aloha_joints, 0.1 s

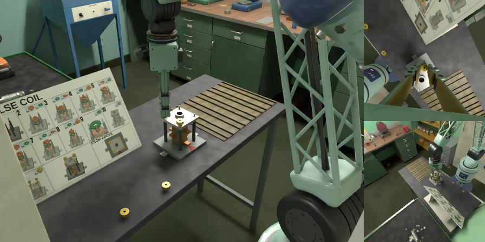R joints 21 17 119 0 44 -59, 576 -215 154, 0 0 -100, 61 -79 0, 24. Torso joints 15. Base. Camera 57 509 693, 44 -71 -55, -85 -53 0
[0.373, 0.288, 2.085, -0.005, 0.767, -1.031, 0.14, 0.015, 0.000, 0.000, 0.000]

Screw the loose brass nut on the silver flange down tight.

[0.373, 0.292, 2.088, -0.005, 0.762, -0.686, 0.10, 0.015, 0.000, 0.000, 0.000]
